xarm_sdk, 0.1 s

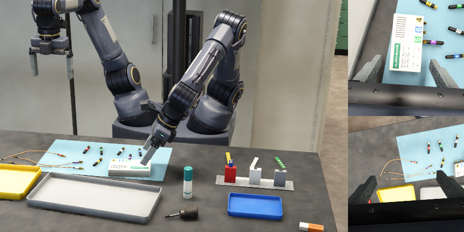R 426 -321 270, 0 0 -100, 0 100 0, 110. L 515 15 66, 9 -49 -87, -98 -19 0, 88. Camera 1938 412 845, -89 -19 -40, -22 98 1
right.set_servo_cartesian([426.0, -321.1, 270.3, 179.9, -0.1, 180.0])
right.set_gripper_position(850)
left.set_servo_cartesian([515.2, 14.9, 66.3, 179.9, -29.9, -79.2])
left.set_gripper_position(680)

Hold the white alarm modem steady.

right.set_servo_cartesian([426.1, -321.0, 270.3, 179.9, -0.1, 180.0])
left.set_servo_cartesian([515.3, 15.0, 51.6, 179.9, -29.9, -79.3])
